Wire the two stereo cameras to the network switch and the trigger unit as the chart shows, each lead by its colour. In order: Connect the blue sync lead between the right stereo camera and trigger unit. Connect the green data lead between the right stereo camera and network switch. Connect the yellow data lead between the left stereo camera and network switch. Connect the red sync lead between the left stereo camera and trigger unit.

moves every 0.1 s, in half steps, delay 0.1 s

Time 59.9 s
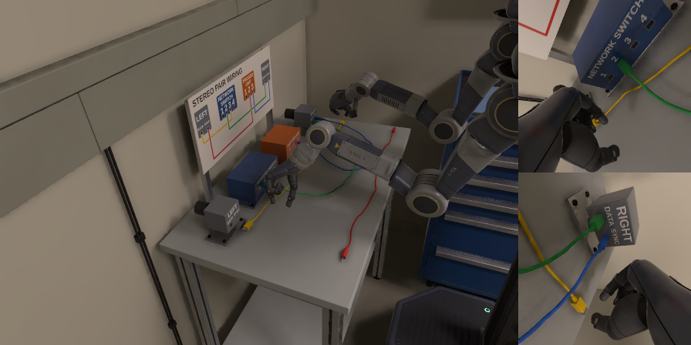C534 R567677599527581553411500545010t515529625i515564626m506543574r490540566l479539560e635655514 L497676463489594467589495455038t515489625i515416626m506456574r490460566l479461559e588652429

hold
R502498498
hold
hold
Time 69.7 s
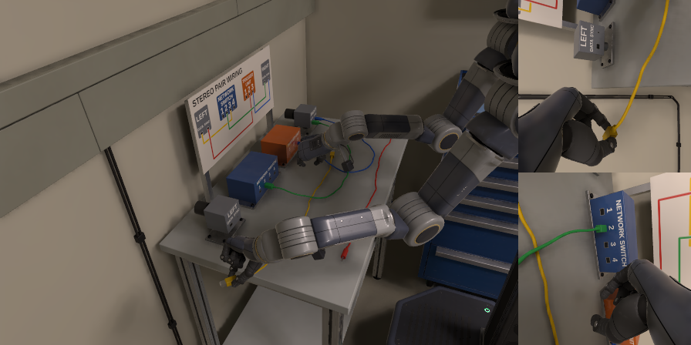C534 R524673504506581558400502507014t515526624i515567626m507543574r490540566l479539560e619649495 L466672386446581477540501408003t515466624i516441626m507455563r490457556l478458551e568647402

R520508500502540502500 L475500423498470500500t502487496i502515495
R516506499502534502500 L473498423500470500500t502484495i503517494
R514506499500528502500 L473500423500472502500t502482494i503519493
R510504499500520502500 L475500423498472502500t502480492i504521491
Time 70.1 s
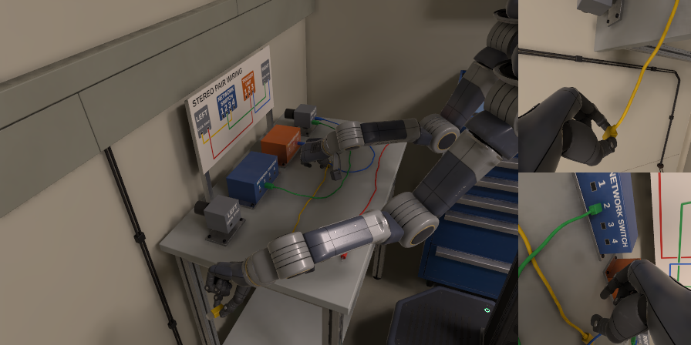C534 R529675504521581555406500535014t515526624i515567626m507543574r490540566l479539560e616647492 L459672368453581465560500420003t516466624i516442626m507455563r490457556l478458551e562642397

R508502499500512500500 L476500431498474500500t502478491i504523490
L481498444500478500500
R504498502 L490498461500484502500t503479492e483482492
L498496484
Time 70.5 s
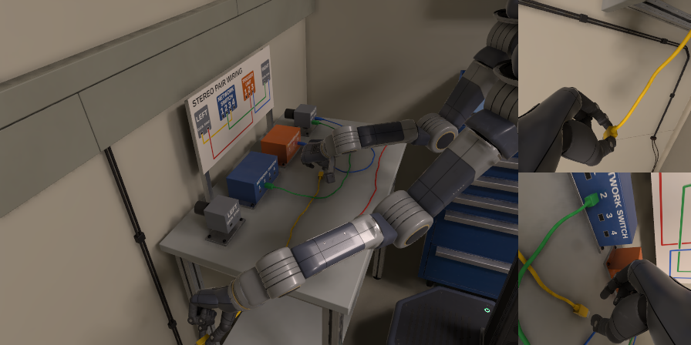C534 R530676503525581553409500542014t515526624i515567626m507543574r490540566l479539560e614646491 L454673353460581457573500432001t514465623i520442626m507455563r490457556l478458551e557637394

L502496500t505482494i500521491
Lt505488496i499514494r500500499
Lt505491498i497511496
hold
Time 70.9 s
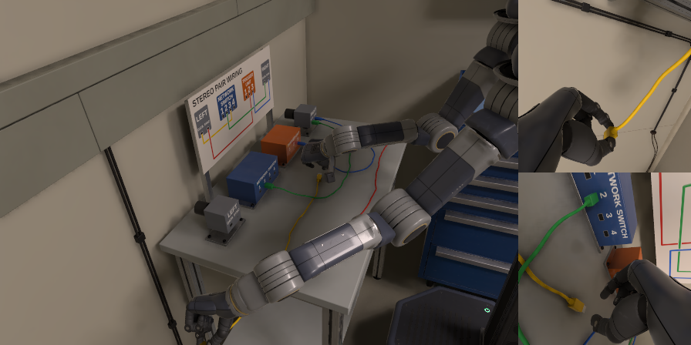C534 R530676504525581553409500542014t515526624i515567626m507543574r490540566l479539560e615646491 L454673352460581456574500433002t515466624i519442626m507455563r490457556l478458551e557637394

hold
R504500502 L504496504i501510497
hold
hold
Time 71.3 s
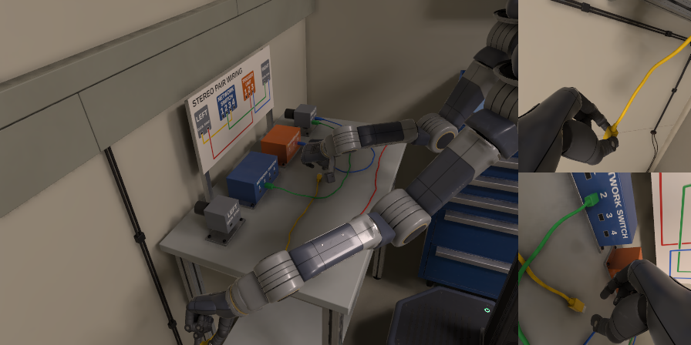C534 R530676504525581553409500542014t515526624i515567626m507543574r490540566l479539560e615646491 L454673353460581456574500433003t518467624i516441626m507455563r490457556l478458551e557638394

Lt500490496i502511496
hold
hold
hold
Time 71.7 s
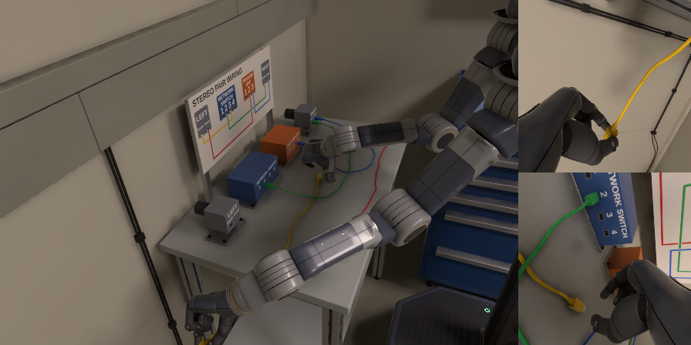C534 R530676504525581553409500542014t515526624i515567626m507543574r490540566l479539560e615646491 L454673353460581456574500433003t518467624i516442626m507455563r490457556l478458551e557638394

hold
Lt499490497
hold
hold
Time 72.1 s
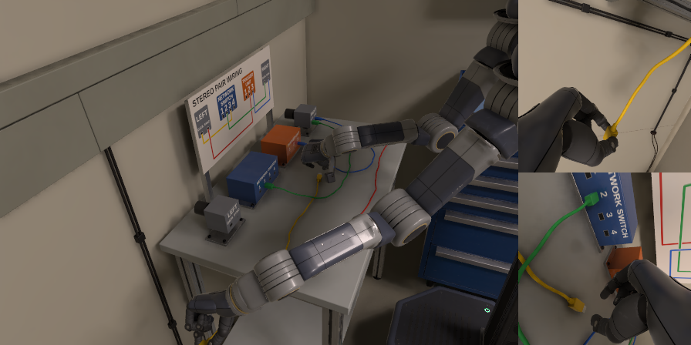C534 R530676504525581553409500542014t515526624i515567626m507543574r490540566l479539560e615646491 L454673353460581456574500433003t517467624i516442626m507455563r490457556l478458551e557638394

hold
hold
hold
R504510498500490500500
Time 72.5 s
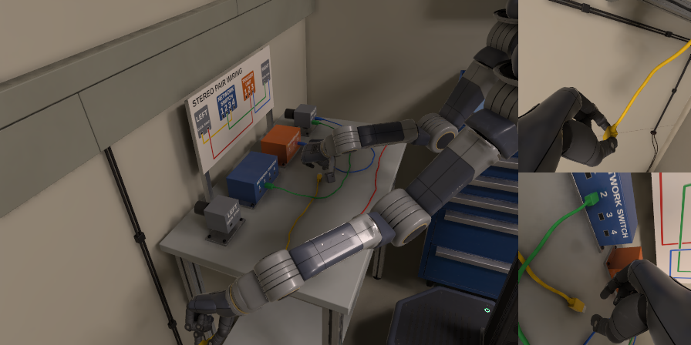C534 R530676504525581553409500542014t515526624i515567626m507543574r490540566l479539560e615646491 L454673353460581456574500433003t517467624i516442626m507455563r490457556l478458551e557638394

R506524497500478500500
R508534497500474500500
R508538497500476502500
R506536499500486502500
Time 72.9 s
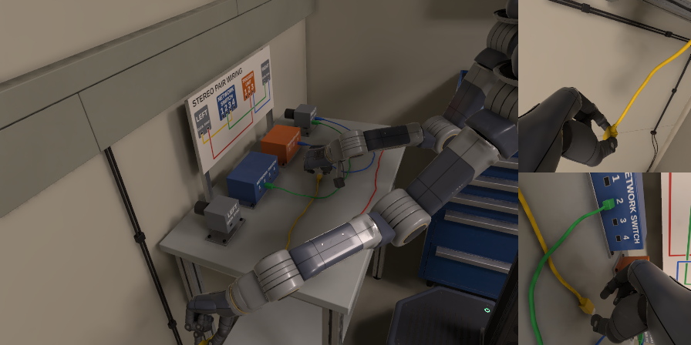C534 R530683503515581557403500526014t515526624i515567626m507543574r490540566l479539560e622651494 L454673353460581456574500433003t517467624i516442626m507455563r490457556l478458551e557638394

R504528500500494500500
R502514500
R502504502
hold
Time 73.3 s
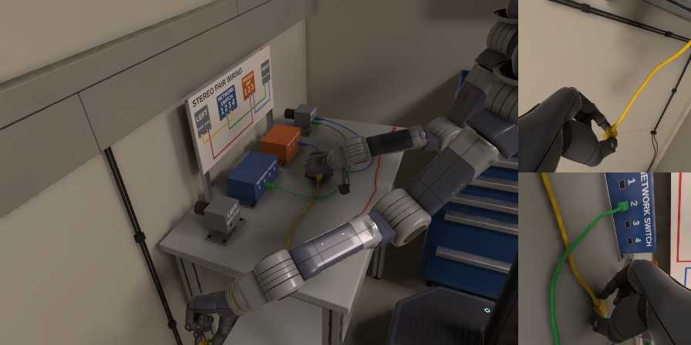C534 R530687503513581558403500523014t515526624i515567625m507543574r490540566l479539560e623651494 L454673353460581456574500433003t517467624i516442626m507455563r490457556l478458551e557637394

hold
Ri499502500
Ri499501500
Rt500504500i500496500 L507496515500506500500t499489497i502512496
L511490533500514500500
R504486500i501495500 L518484562500528500500
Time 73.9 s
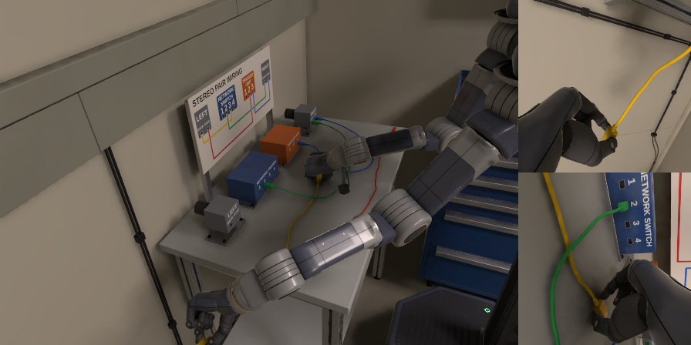C534 R530687503513581557403500523011t515529624i515566626m507543574r490540566l479539560e623651494 L455672356458581458571500429003t515467624i516442626m507455563r490457556l478458551e558639395

R504464500t501503501i501494500 L526476587500540500500t501488497
R496448500496484498500t500503500i500495500 L533474603500548500500t502487496i502513495
R486444497491460493500t500504500i500495500 L534476612500552500500t502484495i502516494
R478454494487444489500t500505500i501494500 L533480616500554498500t503482494i503518493
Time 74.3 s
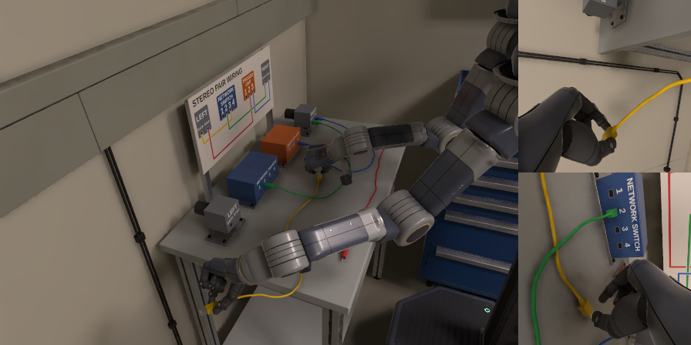C534 R528677502507582556400503508004t515533624i516559626m507543574r490540566l479539560e623652495 L460667379446580475542500409003t515467624i516442625m507455563r490457556l478458551e562643399

R474468494487438487500i501494500 L533484618500554498500t503479493i504520492
R471476491487436489500t500504500i501494500 L531490617502554500500t503477491i504522490
R467478491489434493500t500505500i501495500 L531496617502554500500t504475490i503525489
R459478488494432501500t500505500i500497499 L530498613500552498500
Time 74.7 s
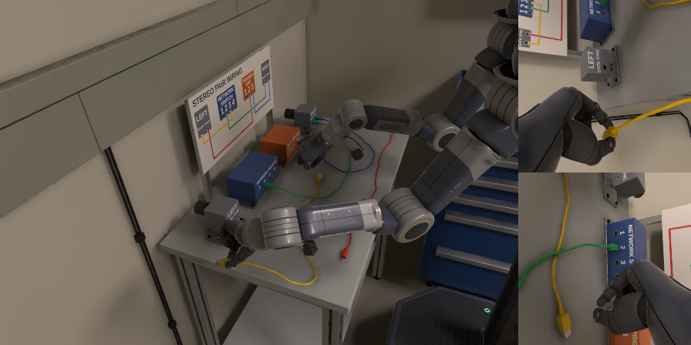C534 R521672500489587548409510460000t515538625i517552626m507543574r490540566l479539560e620650500 L467665405441580498502500400001t513465624i518442626m507455563r490457556l478458551e563643403

R449478485497432510500t500505500 L526498609500550498500e484486525
R443484483501436516500t501506498i501494498 L523496603502546500500
R441492482502438518500i501493498m500500497r500500497l500500497 L517498596502542500500
R449496485502448518500t500503498i501494498 L513498578500536500500
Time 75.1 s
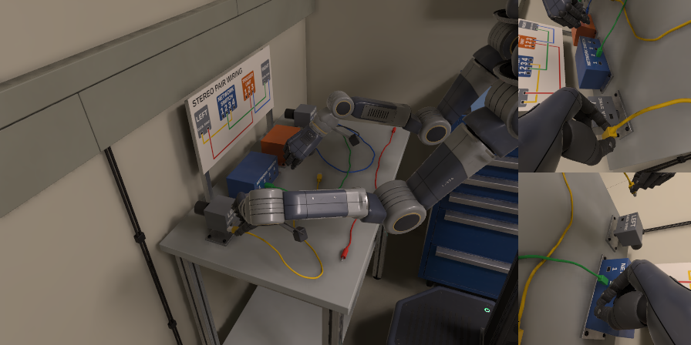C534 R507668495459584535439503421000t515540624i517551626m507543573r490540566l479539559e614646505 L471665429444581519467500406002t514466624i516442626m507455563r490457556l478458551e560641408

R463498490501464514500m500500497r500500497 L509498557500526500500t506479492i504521491
R480500494501478508500t500504499m500500497r500500497l500501498 L507498535500516500500t505482493i503519492
Rr500501498 L505496513t504489497i502511496m500499499
hold
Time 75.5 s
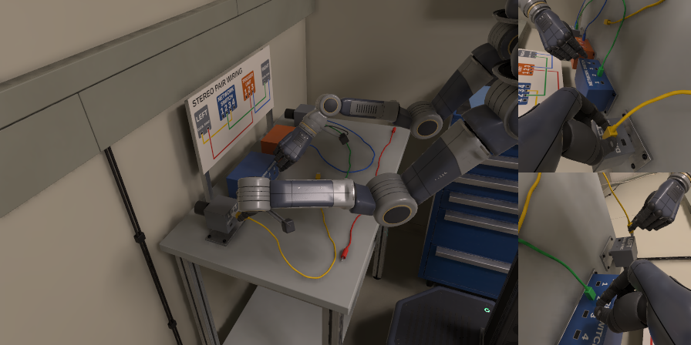C534 R500668494448581527454501411000t515539624i517551625m507544569r490540562l479540556e611643507 L472665438447581526455499411003t516466624i516442626m507455563r490457556l478458551e557638409

Rr500501499l500500499
Ri501496499 Lt501488496
hold
hold
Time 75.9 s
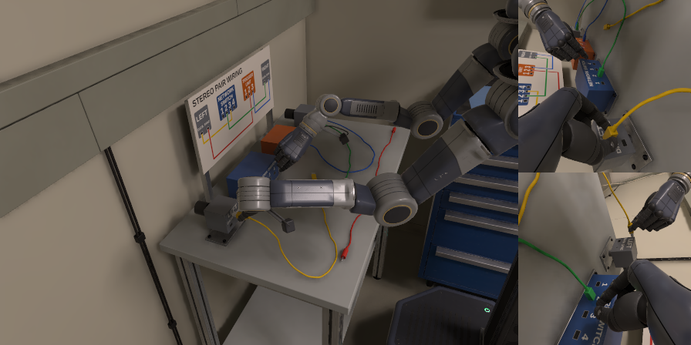C534 R501668494448581527454500411000t515540624i517551626m507543569r490541561l478540555e611643507 L472665438447581526455500411003t517466624i516442626m507454562r490457556l478458551e557638409

R514500503500512500500t500503499
R526502506500528500500t500499499i499501500m500500501r500500501l500500501
R539502510500544500500t500492500i498510501m500500503r500499503l500500502
R549504515500556500500t500487500i498519502m500500505r500499505l500500503
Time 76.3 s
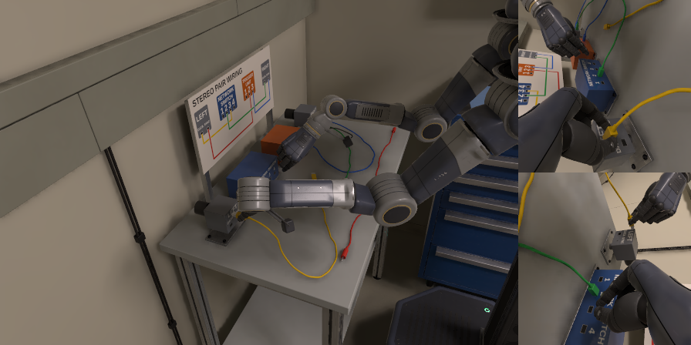C534 R506669496454581537438500422000t515537624i516553626m507543570r490541562l478540556e617647505 L472665438447581526455500411003t517466624i516442626m507454562r490457556l478458551e557638409

R553504517500564500500i499515500
R553504517500568500500l500500502
R553510517500568500500
R550516519500568500500
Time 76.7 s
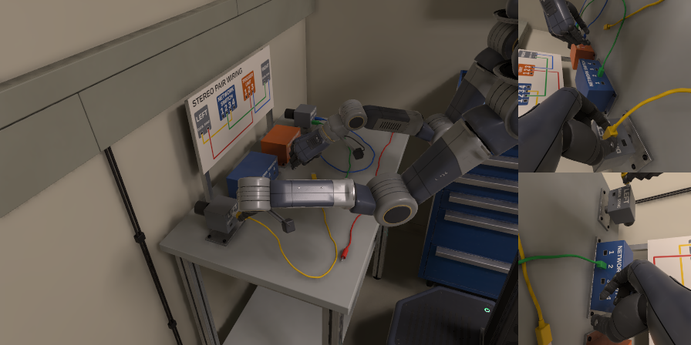C534 R518670500477582553408500461014t515526624i515568626m507543574r490540566l478540558e624652499 L472665438447581526455500411003t517466624i516442626m507454562r490457556l478458551e557638409

R544522518502566500500l501499501
R539526516502562498500
R531522513500548498500
R521516508500532500500
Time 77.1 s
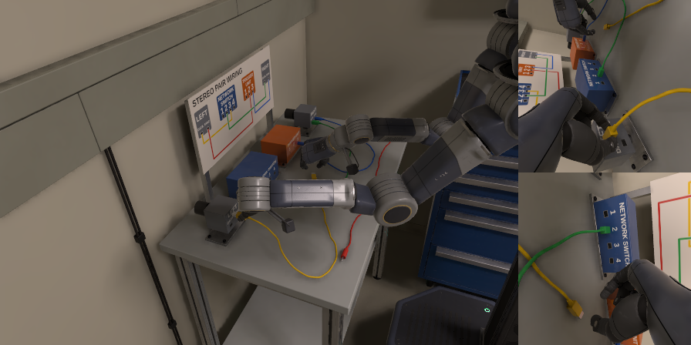C534 R527676503503582558400500505015t515526624i515568626m507543574r490540566l479539559e624652494 L472665438447581526455500411003t517466624i516442626m507454562r490457556l478458551e557638409

R514508505502516500500
hold
hold
R502500500500500500500 Lt500488496m500500501
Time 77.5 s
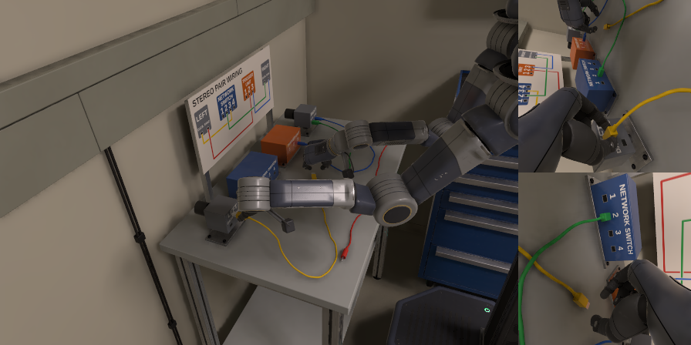C534 R528677504507581558401500512015t515526624i515568626m507543574r490540566l479539559e624652494 L472665438447581526455500411003t517466624i516442626m507454562r490457556l478458551e557638409

hold
R502498500
hold
hold
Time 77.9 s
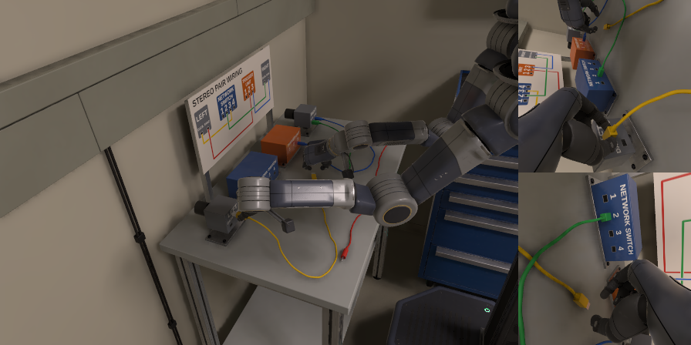C534 R528677504507581558401500512015t515526624i515568626m507543574r490540566l479539559e624652494 L472665438447581526455500411003t516466624i516441626m507454563r490457556l478458551e557638409

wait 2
R498512500500492500500
R496528500500484500500
R498536502500484500500
R498534500500488500500 L504498502
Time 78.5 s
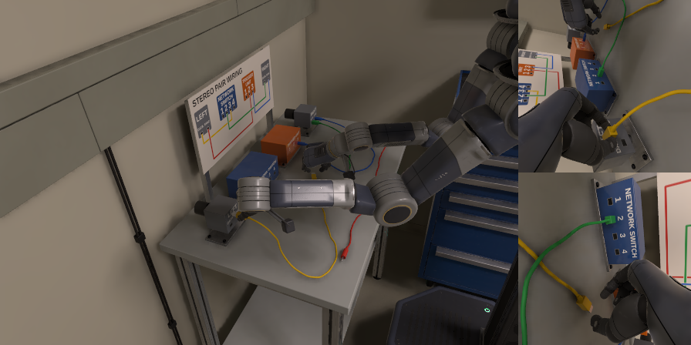C534 R527681504503581558400500505015t515526624i515568626m507543574r490540566l479539559e626653495 L472665438447581526455500411003t516466624i516441626m507454563r490457556l478458551e557638409

R500528500
R502522500
R504512500
R504504500
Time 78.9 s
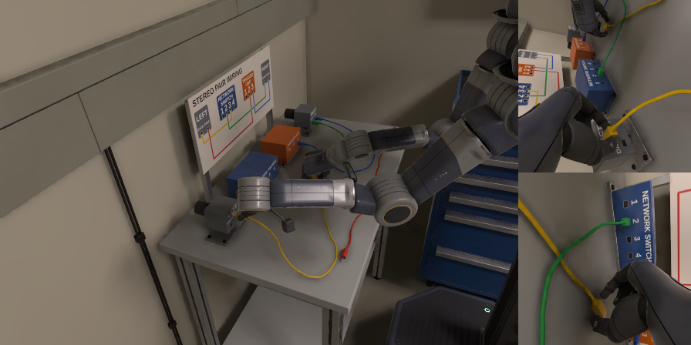C534 R526687504501581559400500501015t515526624i515567626m507543574r490540566l479539559e627654495 L472665438447581526455500411003t516466624i516441626m507454563r490457556l478458551e557638409

hold
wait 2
Rt500504500i500495500
Rt500505500i500494500
Rt501505500
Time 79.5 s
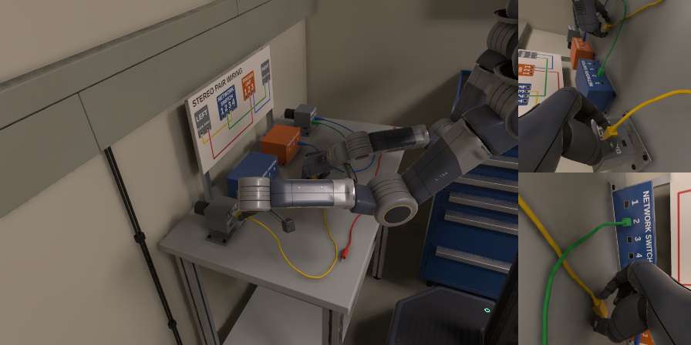C534 R526687504500581559400500501011t514529624i515566626m507543574r490540566l479539559e627654495 L472665438447581526455500411003t516466624i516441626m507454563r490457556l478458551e557638409

Rt501505500i501492499
Rt500504500i501492499
Rt500504500i501493500
Rt500505500i501494500
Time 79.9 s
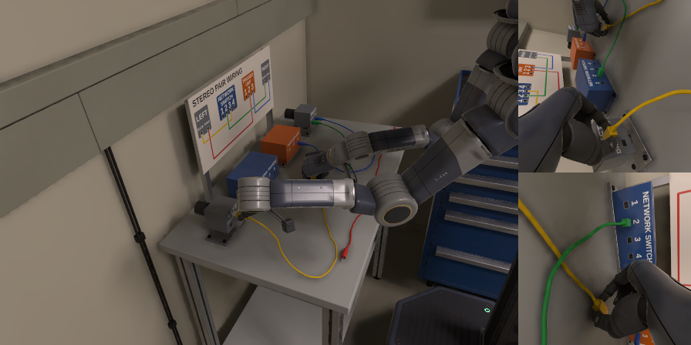C534 R526687504500581559400499501005t515533625i515561626m507543574r490540566l479539559e627654495 L472665438447581526455500411003t516466624i516441626m507454563r490457556l478458551e557638409

Rt501505499i501493498
Rt502514495i503484494m500500498r500500498l500501498
Rt503523490i505476488m500500497r500500497l500500497
R506500503t503524489i505475488m500500497
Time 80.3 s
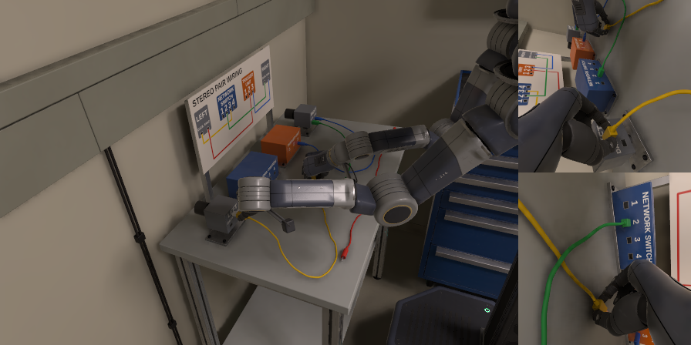C534 R526686504500581559400499501002t515534624i516559626m507544573r491540565l479539558e627654495 L472665438447581526455500411003t516466624i516441626m507454563r490457556l478458551e557638409

R506480503t503525490i505474488m500500497r500500497l501500498
R502456500498496498500m500500497r500500497l501501498
R488444497493474493500t502518494i504481493m500500497l501501498
R481446492487450487500t501512496i502488496m500500497r499500497l500500498
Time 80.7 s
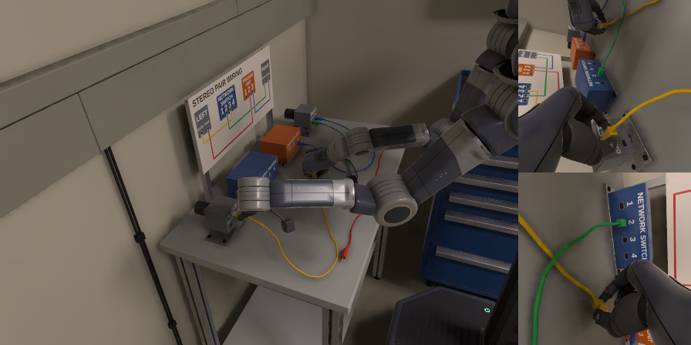C534 R526681503499582558400501497001t515535624i516559625m507544569r491540561l479540555e626653496 L472665438447581526455500411003t516466624i516441626m507454563r490457556l478458551e557638409

R475458492485438485500i501486495m500500497l500500498
R469468489485434487500t502515495i500483494m500500497r500501497l500500498
R459472486488432495500t503518494i502481493m500500497l500501498
R452472481493432505500t503521493i503479492r500501498
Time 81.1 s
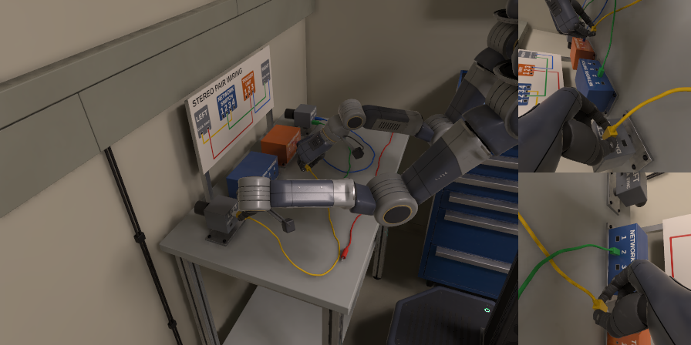C534 R519672500483588545413509451002t515534624i516559626m507544565r490540558l479540553e619649501 L472665438447581526455500411003t516466624i516441626m507454563r490457556l478458551e557638409

R444478477501434516500t503523491i504477490m500501498r499501499l500501499
R440484476504440522500t504526490i505474488r499501499l500501499e467476513
R449492483502454520500t504525490
R467498489501468514500r500501499
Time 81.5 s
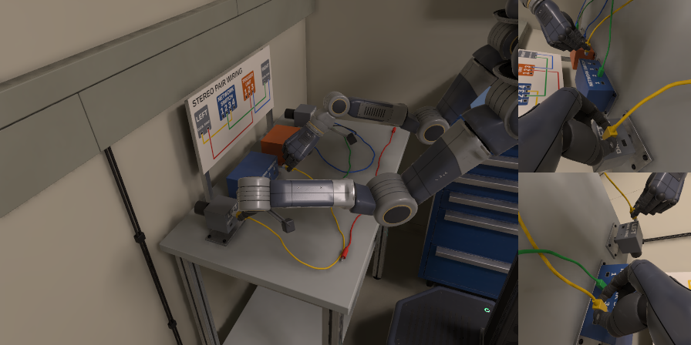C534 R503668495453583530448501415002t515535624i517559626m507545563r490542557l478542551e613645504 L472665438447581526455500411003t516466624i516441626m507454563r490457556l478458551e557638409

R484500495501484508500r500502499
Rt504522491i504477490
Rt503514495i502485494
Rt503512497i502488496
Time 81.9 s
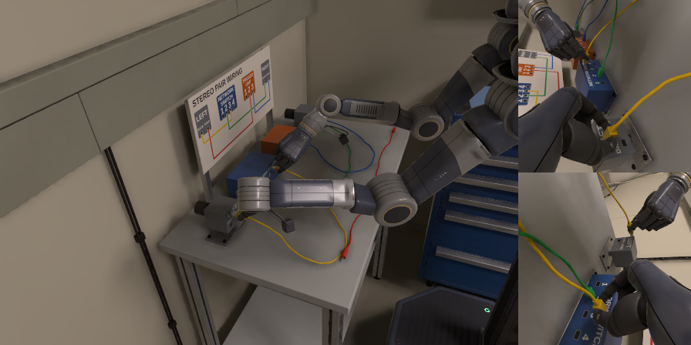C534 R501668494448581527454500411002t515535624i516559626m507545563r490543556l478542551e611644505 L472665438447581526455500411003t516466624i516441626m507454563r490457556l478458551e557638409

hold
Rt502512496
hold
hold
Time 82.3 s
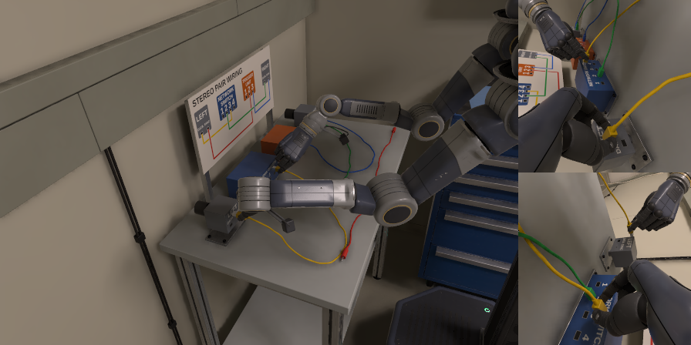C534 R501668494448581527454500411003t516534625i516559626m507545563r490543556l478542551e611644505 L472665438447581526455500411003t516466624i516441626m507454563r490457556l478458551e557638409

hold
hold
hold
R502518500498498498500 L502516500500502498500
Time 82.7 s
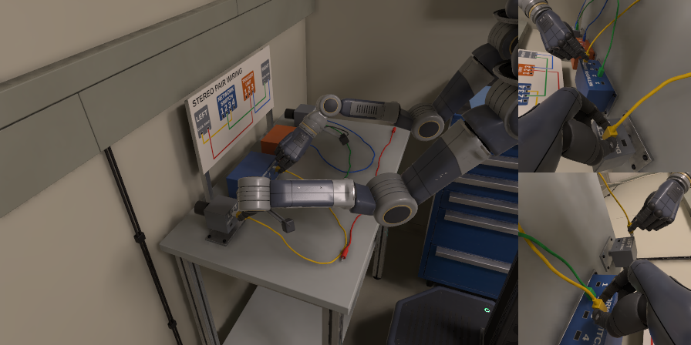C534 R501668494448581527454500411003t516534624i516559626m507545563r490543556l478542551e611644505 L472665438447581526455500411003t516466624i516441626m507454563r490457556l478458551e557638409

R502536500499498494500t501514496i503485495 L500534500500504496500t501487495i502514495
R500544502497500494500 L498544502498506496500t501486495
R498544500496500496500t501515495 L498546502498506496500
R496530504498500496500 L496530504500504496500
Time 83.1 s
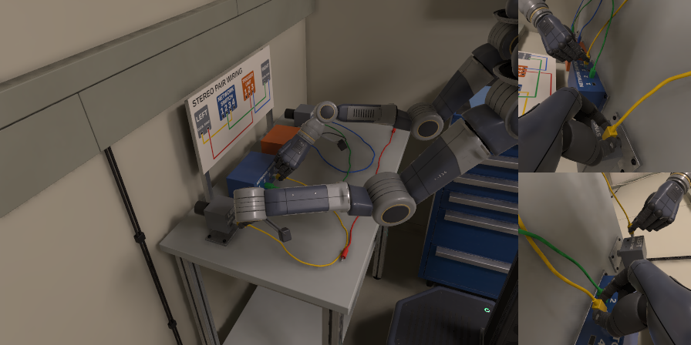C534 R500678494451584525454500411003t515534624i517559626m507545563r490543556l478542551e611643505 L471675438452583528451501413003t515466624i516441626m507454563r490457556l478458551e555636408

R493512505 L493510505
R496500504 L495500506t502486496
R502498502
hold
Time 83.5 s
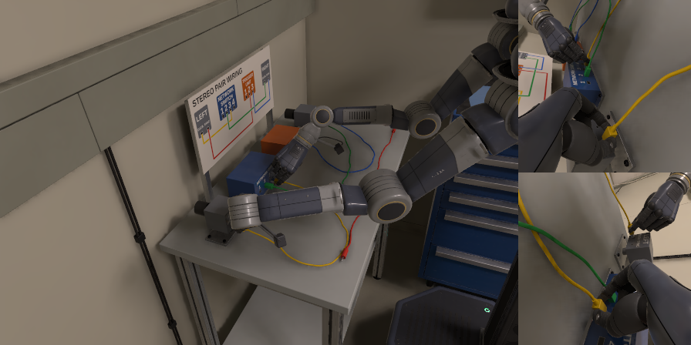C534 R499679494452584525454500411002t515534624i517559626m507545563r490543556l478542551e609642505 L470677439453583529451502413003t515466624i516441626m507454563r490457556l478458551e553634408

hold
hold
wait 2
R500496502500504504500 L502496500498502500500
R498496504497508508500 L498496502498504500500
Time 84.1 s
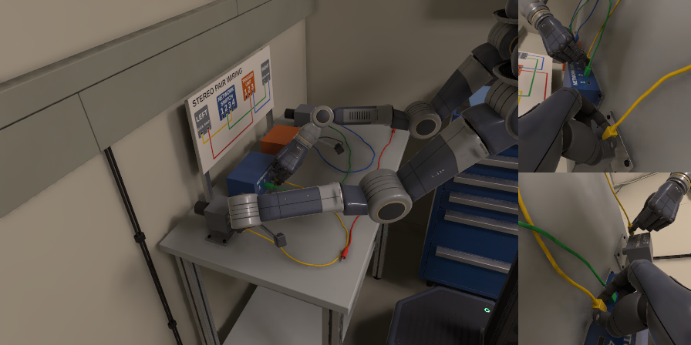C534 R498679495451584525453499412002t515534624i517559626m507545563r490543556l478542551e610642505 L470677439453583529450501413003t516466624i516441626m507454563r490457556l478458551e553634408

R498498504497506506500 L496496504
R493496505500504502500 L496498504
R493496507 L494498503
R495498508 L494496503
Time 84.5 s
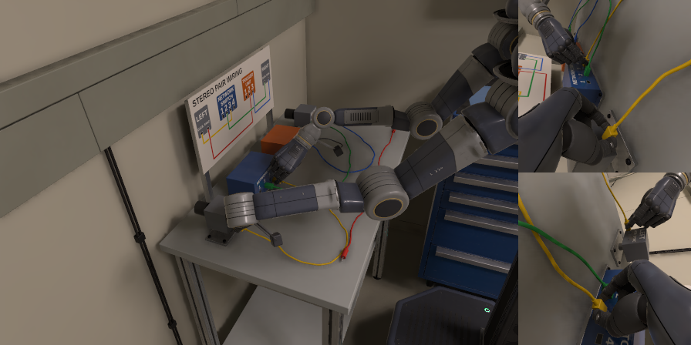C534 R497679495451583526451498413002t516534624i517559626m507545563r490543556l478542551e609642505 L468676439453584529449501414003t516466624i516441626m507454563r490457556l478458551e551631407

R495498506t502516495i501483493 L496496504t501483494i503517494
Rt502519494i502480492 Lt501480492i504520492
Rt503522492i504477490 Lt501477491i504523490
Rt503525490i505475489 Lt502475489i504526488
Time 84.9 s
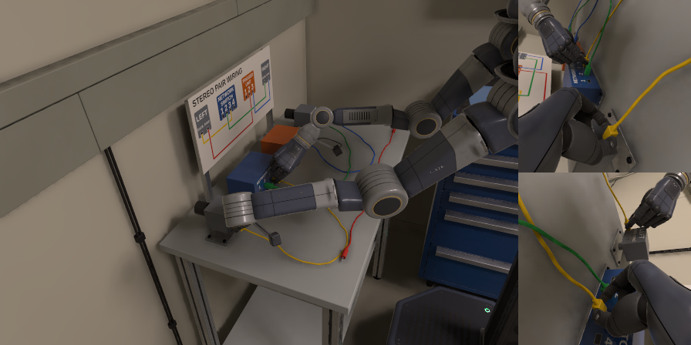C534 R497679495451583526451498413002t516534624i516558626m507545563r490543556l478542551e609641505 L468676439453584529449501414002t517465624i519441626m507454563r490457556l478458551e550630407

Rt503528488i506473487 Lt502472488i503529486
Rt503531486i506470485 Lt502471487i504530485
Rt503530486
hold
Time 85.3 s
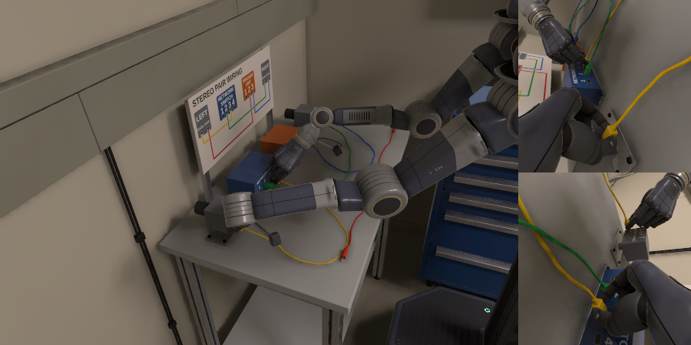C534 R496679495451583526451498413001t517535624i516559626m507545563r490543556l478542551e609641505 L468676440454584529449501414002t517465624i516442626m507454563r490457556l478458551e550630407

R495498508 L494498503
R493498511 L489498507
R489498515 L487496507
R489498515 L485496507
